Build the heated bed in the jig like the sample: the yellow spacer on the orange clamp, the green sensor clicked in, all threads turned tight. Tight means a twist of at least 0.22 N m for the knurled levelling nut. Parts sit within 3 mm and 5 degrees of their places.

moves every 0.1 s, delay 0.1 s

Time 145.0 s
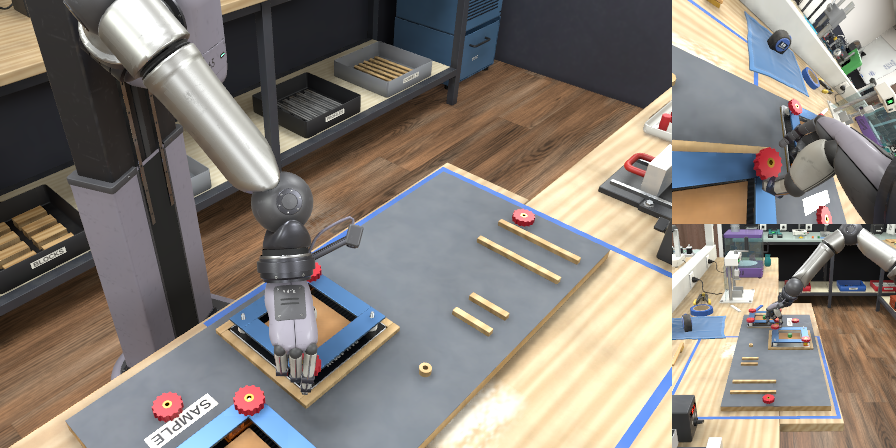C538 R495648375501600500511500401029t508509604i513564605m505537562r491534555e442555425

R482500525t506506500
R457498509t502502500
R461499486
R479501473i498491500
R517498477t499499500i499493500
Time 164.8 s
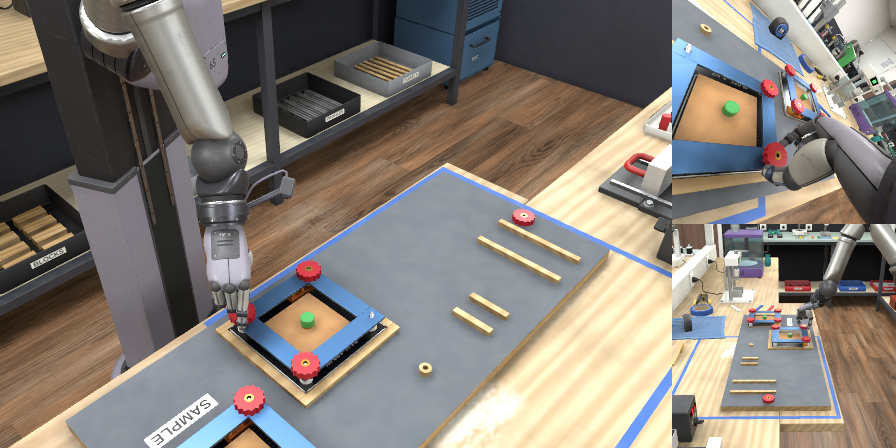C538 R470648397500600500511500401020t513518604i513564606m505537553r491536547e437538439

R511500510500501500500t501497500i501503500
R516500517t500498500
R496500514t500498500
R470500504i500498500e481496498
R465500484500501500500e485498497
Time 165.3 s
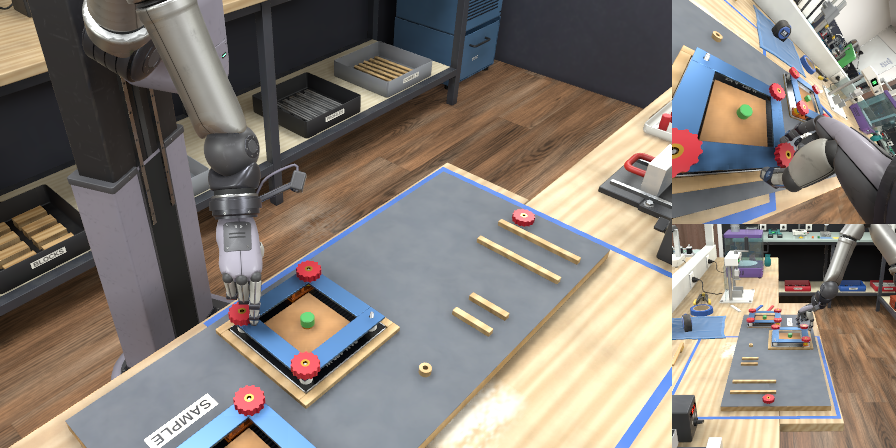C538 R470648401500600500511500401028t513515604i515574606m505537553r491536547e437537440

R480500472i499490500
R516498477t500499500i499493499
R543498493i499498500m500499504r500499504
R540500517i499500500m500500505r500498505
R520499530m500500505r500499504
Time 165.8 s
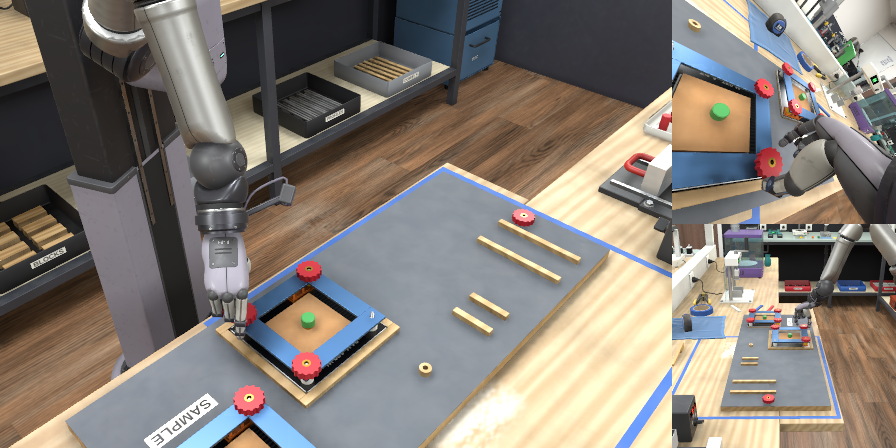C538 R475648397500600500510500400026t512512604i513564606m505537557r491534551e447538443

R482500525t504505500m500500504r500499503
R457499508t501502500m500500503r500500503
R461499486m500500503
R480501473t499500500i497491499
R517498478i499493499
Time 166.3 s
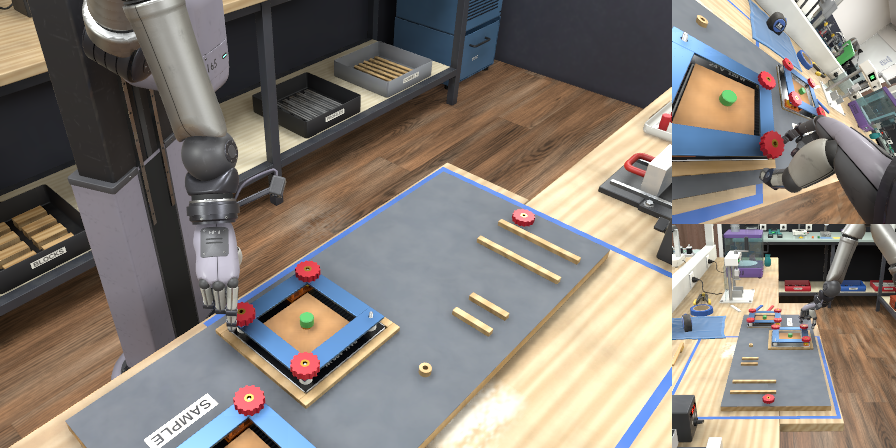C538 R464648396500600500510500400024t513514604i513566606m505537561r491534554e438537441

R543499493i500498500e542508513
R540500517i500501500r500500501
R519499530t508506500i500501500
R481500525t504505500
R457499509t501502500m500500501
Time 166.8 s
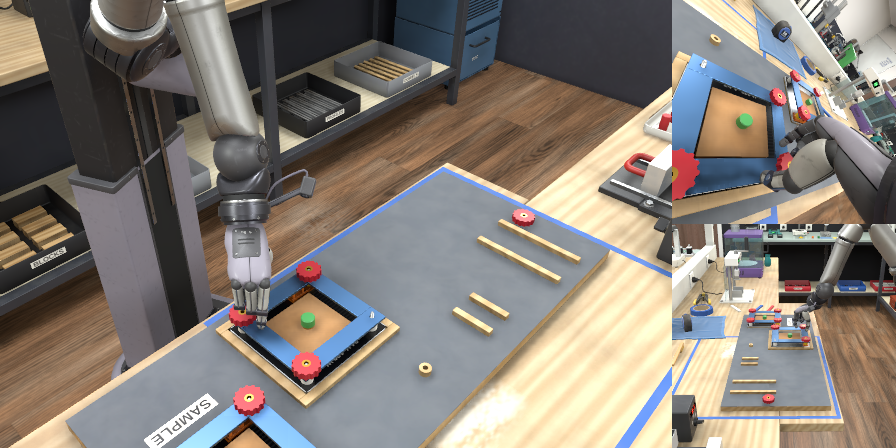C538 R474648401500600500510500400025t513514604i513565605m505537562r491534555e447537445

R461500486
R480501474i499491500
R517498478t500499500i500494500
R543498493i500498500
R540499517i499500500
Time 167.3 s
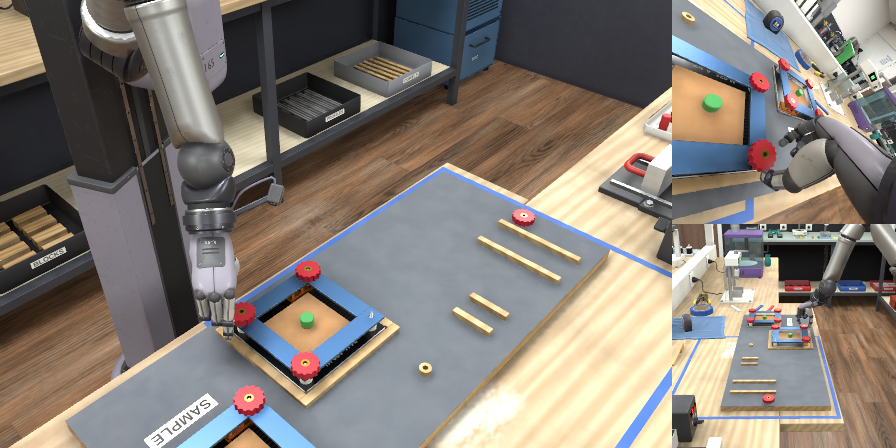C538 R469648394500600500510500400030t506508604i513564605m505537562r491534555e446538443

R520499530t507507501
R482501525i500501500
R457499508t501502500
R461500486
R479501474i498491500
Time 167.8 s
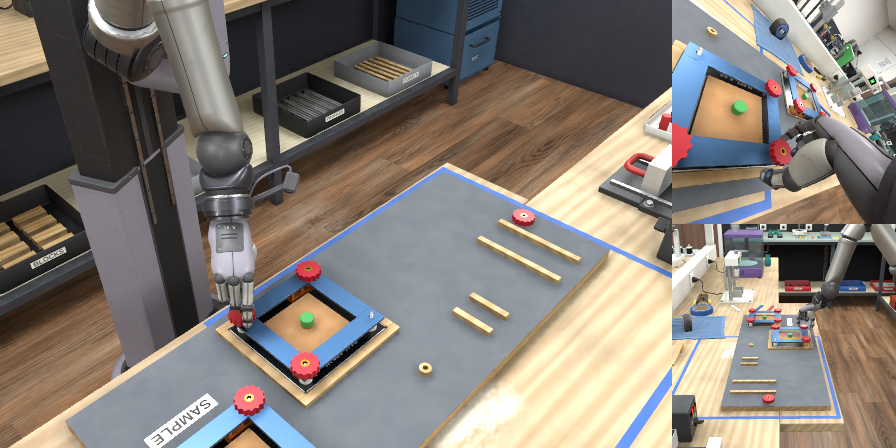C538 R466648399500600500510500400026t513514605i513569606m505537562r491534555e441536443

R517498478i499494500e520508501
R543499493i500498500e542508516
R540500517e535503520
R520499530i500501500
R482500525t504505500
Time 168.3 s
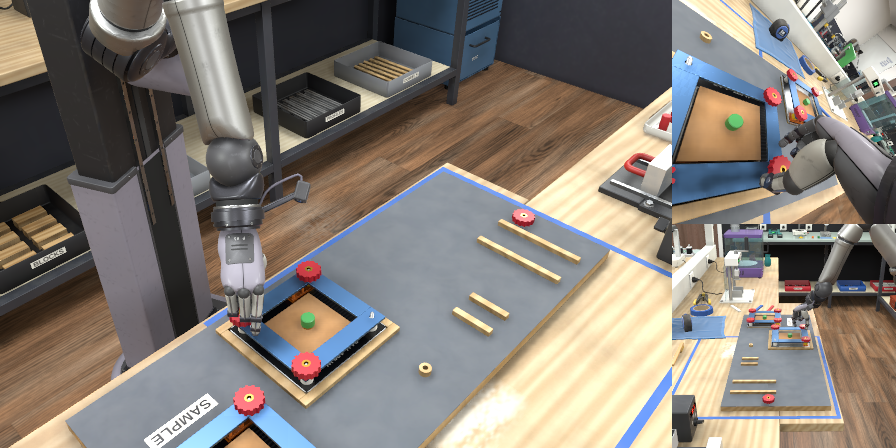C538 R475648400499600500510500400025t512513604i513564606m505537562r491534555e451538447

R457499509t501501500
R461499486
R480501474i498491499
R517498478i499493499
R543499493i500498500
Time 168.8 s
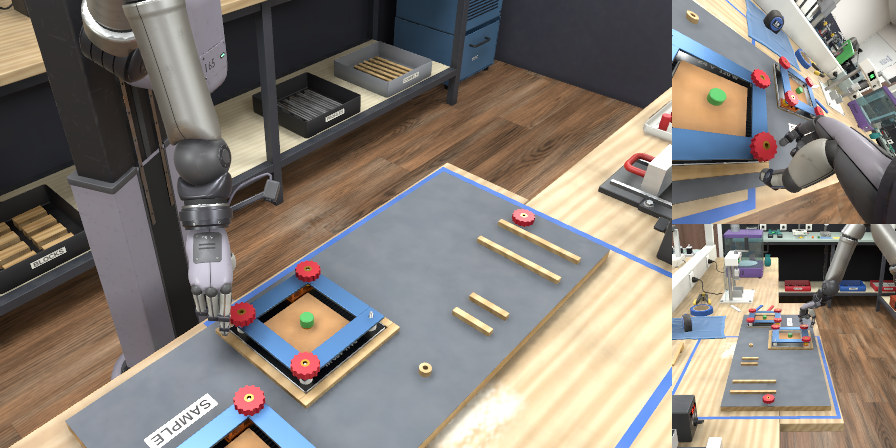C538 R466648394500600500510500400025t512513604i513564605m505537562r491534555e444537442

R540500517
R519499530t507507500i500501500
R481500525
R456499508t501502500
R461500486
